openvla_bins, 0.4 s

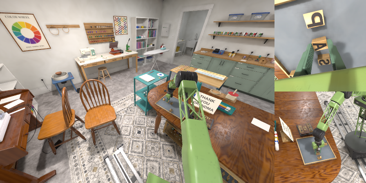R 423 132 1268, 0 81 59, 67 -44 60, 36. Base. Camera 879, 0 -81 -59

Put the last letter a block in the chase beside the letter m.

128 128 128 128 128 128 54 128 128 128
